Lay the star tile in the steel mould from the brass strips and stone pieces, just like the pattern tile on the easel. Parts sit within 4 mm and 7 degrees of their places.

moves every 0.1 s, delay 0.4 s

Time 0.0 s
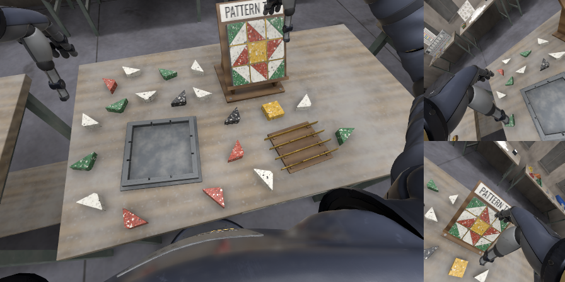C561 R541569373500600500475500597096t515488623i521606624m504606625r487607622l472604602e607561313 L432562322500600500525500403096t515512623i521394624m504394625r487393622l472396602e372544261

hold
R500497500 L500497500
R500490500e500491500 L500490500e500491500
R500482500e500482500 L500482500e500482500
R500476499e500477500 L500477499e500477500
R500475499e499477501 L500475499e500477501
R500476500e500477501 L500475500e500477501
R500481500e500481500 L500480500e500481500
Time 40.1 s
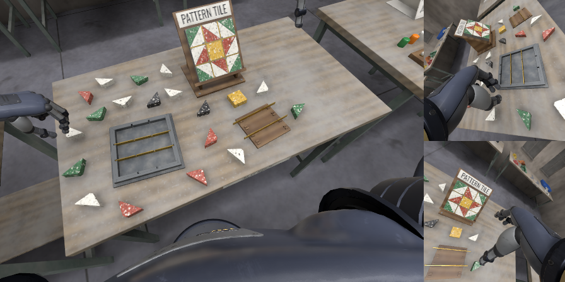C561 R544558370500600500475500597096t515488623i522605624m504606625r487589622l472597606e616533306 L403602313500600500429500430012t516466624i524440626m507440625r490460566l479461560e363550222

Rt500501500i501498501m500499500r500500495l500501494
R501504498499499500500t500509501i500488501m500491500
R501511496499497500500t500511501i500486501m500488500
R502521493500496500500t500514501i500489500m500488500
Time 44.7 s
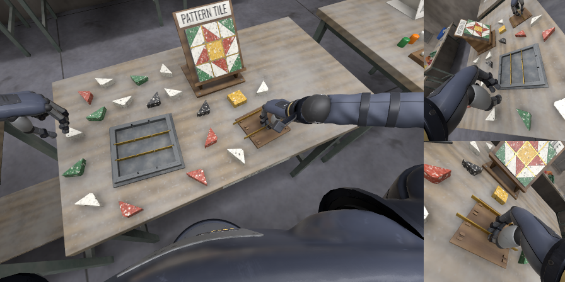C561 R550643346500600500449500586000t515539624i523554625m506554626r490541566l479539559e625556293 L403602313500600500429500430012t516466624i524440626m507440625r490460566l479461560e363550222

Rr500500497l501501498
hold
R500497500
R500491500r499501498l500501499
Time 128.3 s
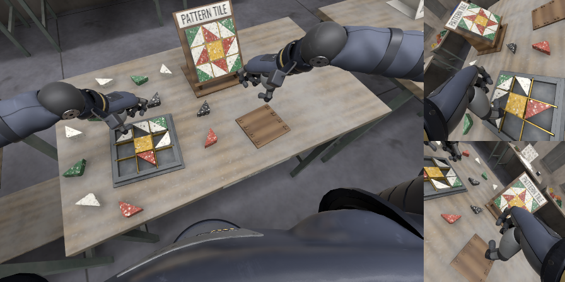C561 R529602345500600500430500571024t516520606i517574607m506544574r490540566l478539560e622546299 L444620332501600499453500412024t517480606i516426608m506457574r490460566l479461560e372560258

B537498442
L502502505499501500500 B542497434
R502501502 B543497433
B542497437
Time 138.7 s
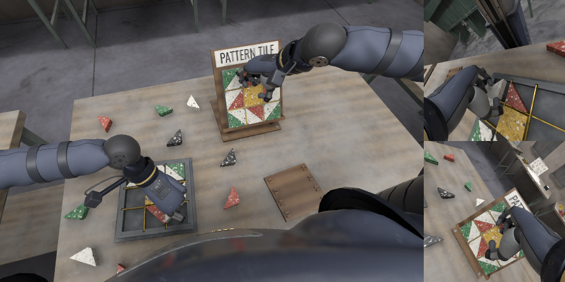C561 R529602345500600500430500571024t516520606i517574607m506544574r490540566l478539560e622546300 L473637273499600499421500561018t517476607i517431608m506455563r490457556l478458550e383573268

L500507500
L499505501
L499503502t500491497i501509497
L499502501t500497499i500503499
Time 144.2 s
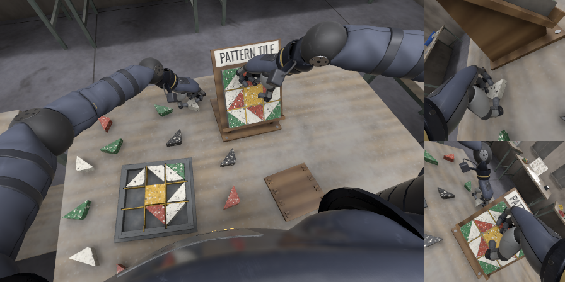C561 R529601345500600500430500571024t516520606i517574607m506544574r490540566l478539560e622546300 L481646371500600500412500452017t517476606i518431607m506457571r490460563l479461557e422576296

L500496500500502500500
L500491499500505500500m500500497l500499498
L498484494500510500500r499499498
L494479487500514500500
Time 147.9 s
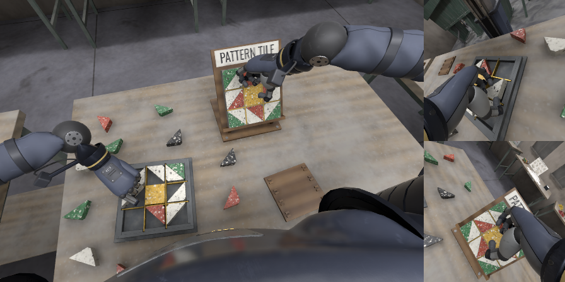C561 R529601345500600500430500571024t516520606i517574607m506544574r490540566l478539560e622546300 L441641284499600499420500560018t517475607i518431608m506455563r490458556l478459551e371569250

Lt499504501i500496500
Lt499503500m500501504r500501502l500501502
Lm500501507r500501506l501502505
L500499500i499500499m500501507r500501505l500501504
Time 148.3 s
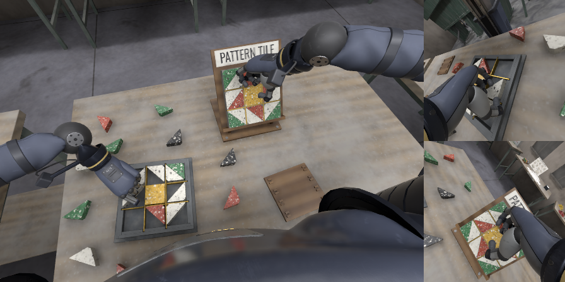C561 R529601345500600500430500571024t516520606i517574607m506544574r490540566l478539560e622546300 L440642284499600499420500560018t517476607i518431608m506455563r490458556l478459551e371569250

L500493500500501500500m500500506
L499487502500502500500t500501500i499499500m500500504r500500502l500500502
L494482510500503500500m500500503
L489479520500505500500i500499500r500500502
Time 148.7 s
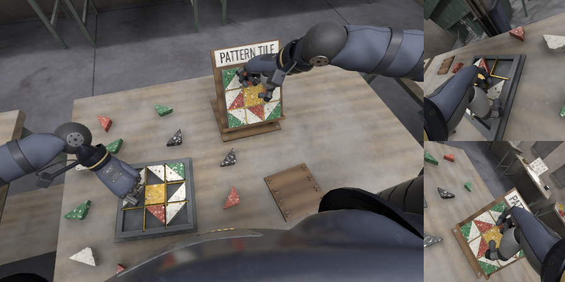C561 R529601345500600500430500571024t516520606i517574607m506544574r490540566l478539560e622546300 L440642284499600499420500560022t516479607i517427608m506457568r491460560l479460554e371569250

L483481530500507500500r499500502l500500502e504490517
L478486537500507500500e507492521
L476492542500506500500r500500502e510497523
L476498542500506500500l501500501e513499526
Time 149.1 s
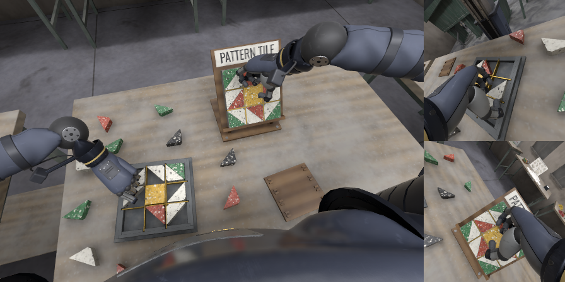C561 R529601345500600500430500571024t516520606i517574607m506544574r490540566l478539560e622546300 L439637286499600499422500562023t516480607i516426608m506457573r491460563l478460557e371567250

L476505541500507500500
L477511539500507500500
L480516534501507500500l500501501
L484519526501507501500
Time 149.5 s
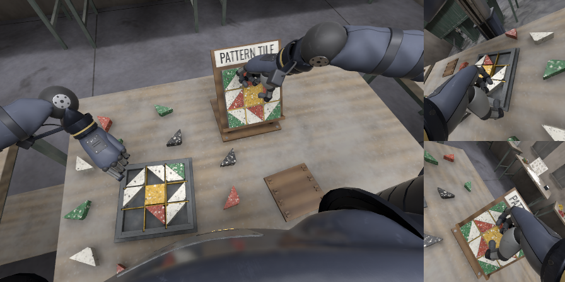C561 R529602345500600500430500571024t516520606i517574607m506544574r490540566l478539560e622546299 L429631303500600499429500570024t516480607i517426607m506457574r490460565l478460558e375565261

L490518516501506501500
L495515508501506501500
L498509502
L500503500
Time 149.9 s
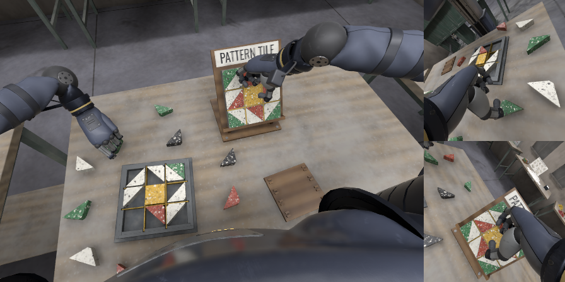C561 R529602345500600500430500571024t516520606i517574607m506544574r490540566l478539560e622546299 L420635318501600499436501577024t516480607i517426607m506457574r490460566l479461559e381567270

L500500500500500500500
L500500500
hold
L500501499
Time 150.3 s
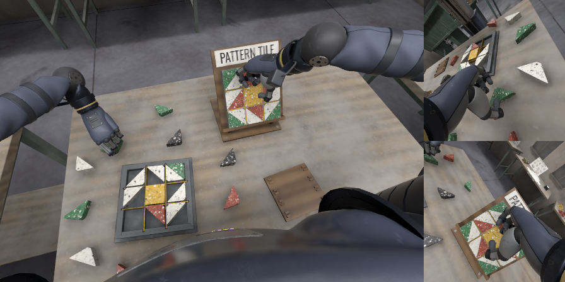C561 R529602345500600500430500571024t516520606i517574607m506544574r490540566l478539560e622546299 L417641323500600500442500582024t516480607i517426607m506457574r490460566l479461560e386569275

L500505499
L500509499t500499500
L500511499t500496499i500503499l500499499
L500510499t500498500i500502500l500499500
L500506500t500497499i500503499l500500499
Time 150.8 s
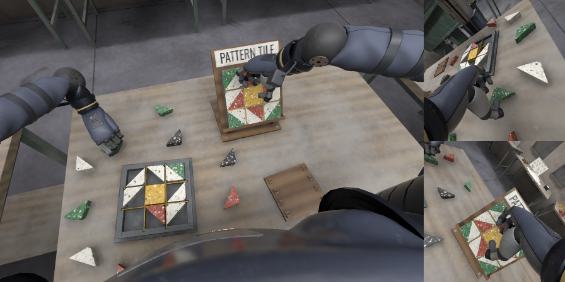C561 R529602345500600500430500571024t516520606i517574607m506544574r490540566l478539560e622546300 L417642323500600500442500582024t516480607i517426607m506457574r490460566l479461560e386569275

Lt500501500i500500501l501500500
hold
Li500503501
Lt500501500i501505500
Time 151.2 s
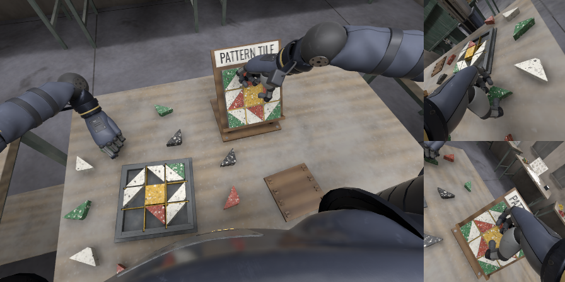C561 R529602345500600500430500571024t516520606i517574607m506544574r490540566l478539560e622546299 L417646322500600500442500582020t516478606i517428607m506457574r490460566l478461559e387572275

Li501505500
Lt500499500i500501499
Lt500494499i500503498m500500499r500500499l500500499
Lt501490498i501507497m500500497r500500497l500500497
Lt501490497i502509496
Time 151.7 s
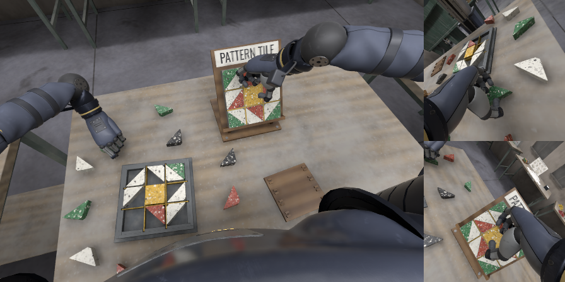C561 R529602345500600500430500571024t516520606i517574607m506544574r490540566l478539560e622546300 L417646322500600500442500582020t516479606i517432608m506457574r490460566l479461559e387572275

Lt501490497i502510496m500500497r500500497l500500497
Lt501488496i502512495m500500497r500500497
Lm500500497l501499498
Lm500500497r500500497l501499498
L500499499e499496501
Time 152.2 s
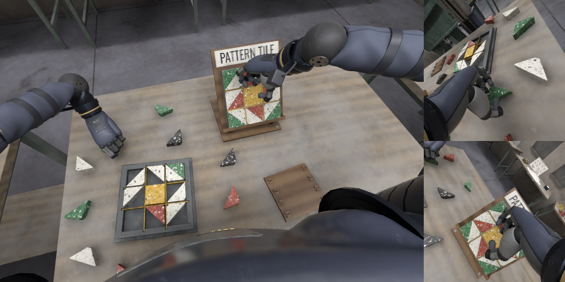C561 R529602345500600500430500571024t516520606i517574607m506544574r490540566l478539560e622546300 L417646322500600500442500582018t517477607i518432608m506457571r490460563l479461557e387572275

L500494499m500500497r500499497l500500498
L501488499500499500500
L508480494500497500500
L516475486500496500500m500499498r499499499l500499499
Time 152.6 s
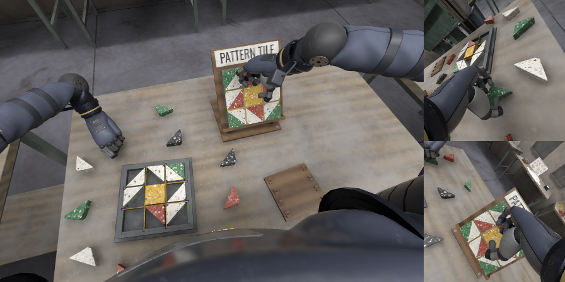C561 R529602345500600500430500571024t516520606i517574607m506544574r490540566l478539560e622546300 L417646322500600500442500582017t517476607i517432608m506457567r491460560l479460554e387571275

L524474478500496500500
L531476472500496500500
L535482468500495499500m500499499r500499499l500499499e488494486
L537487466500495499500e491497488
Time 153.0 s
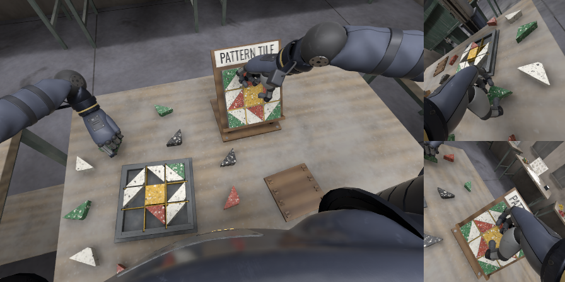C561 R529602345500600500430500571024t516520606i517574607m506544574r490540566l478539560e622546299 L419641321500600500441500580017t517476607i517432608m506457565r491459557l479460552e385569273

L539492466500496499500e494500491
L540496465499496499500e498503495
L539499465499496500500e500506497
L539500465500496500500e502508499
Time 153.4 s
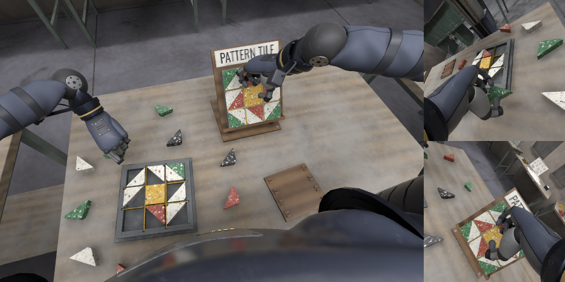C561 R529602345500600500430500571024t516520606i517574607m506544574r490540566l478539560e622546300 L431631310499600500435499576018t517476607i517432608m506455563r490458557l479458551e379566267

L540502465500495499500e504508502
L539503465500495499500
L539505465500496499500
L538506466499496499500
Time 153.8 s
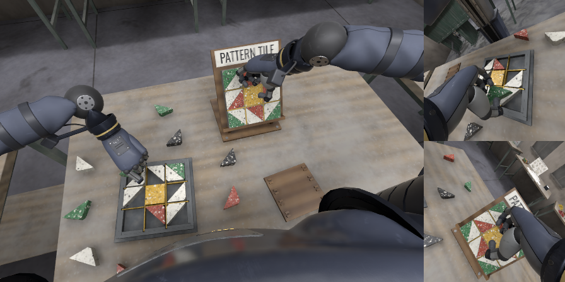C561 R529602345500600500430500571024t516520606i517574607m506544574r490540566l478539560e622546300 L448629295499600500431499572018t517476607i517432608m506455563r490458556l478458551e377567264

L534508470500496499500
L528511474500496499500
L520512482500496500500
L512510489500496500500
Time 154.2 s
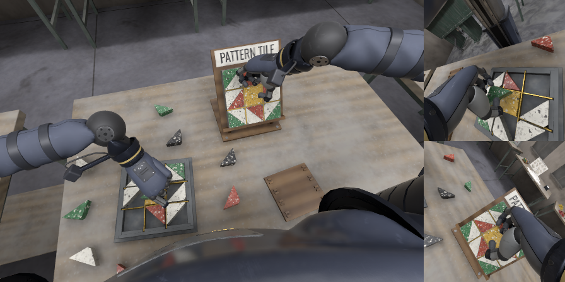C561 R529601345500600500430500571024t516520606i517574607m506544574r490540566l478539560e622546300 L468631278499600500426500567018t517476607i517432608m506455563r490458556l478458551e382573267

L505506495
hold
hold
hold
